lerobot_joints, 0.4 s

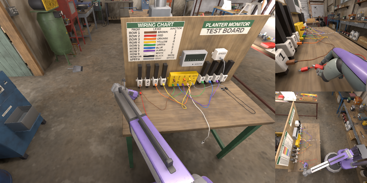R joints -14 80 274 -51 -89 157, 827 10 924, 54 -34 -77, -56 -83 -2, 0, tips 16 40 121, 15 64 123, 7 34 79, -8 29 70, -16 30 60. Torso joints 705. Base. Camera 39 156 1692, 72 -14 -67, -19 -98 0
{"j1.pos": -13.8, "j2.pos": 79.9, "j3.pos": 274.0, "j4.pos": -50.7, "j5.pos": -88.8, "j6.pos": 157.1, "grip.pos": 0, "thumb_x.pos": 15.9, "thumb_y.pos": 40.1, "thumb_z.pos": 121.3, "index_x.pos": 15.4, "index_y.pos": 64.3, "index_z.pos": 122.5, "middle_x.pos": 6.9, "middle_y.pos": 33.7, "middle_z.pos": 78.9, "ring_x.pos": -8.3, "ring_y.pos": 28.8, "ring_z.pos": 69.6, "little_x.pos": -16.4, "little_y.pos": 29.8, "little_z.pos": 60.1, "t1.pos": 705.5, "forward.pos": 0.0, "left.pos": 0.0, "turn_left.pos": 0.0}

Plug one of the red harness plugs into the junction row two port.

{"j1.pos": -16.7, "j2.pos": 85.4, "j3.pos": 209.3, "j4.pos": -57.4, "j5.pos": -91.5, "j6.pos": 160.0, "grip.pos": 0, "thumb_x.pos": 19.9, "thumb_y.pos": 71.3, "thumb_z.pos": 103.3, "index_x.pos": 21.3, "index_y.pos": 31.2, "index_z.pos": 109.5, "middle_x.pos": 6.8, "middle_y.pos": 32.2, "middle_z.pos": 73.0, "ring_x.pos": -8.3, "ring_y.pos": 27.8, "ring_z.pos": 65.6, "little_x.pos": -16.4, "little_y.pos": 30.8, "little_z.pos": 58.1, "t1.pos": 705.4, "forward.pos": -0.1, "left.pos": 0.0, "turn_left.pos": 0.0}
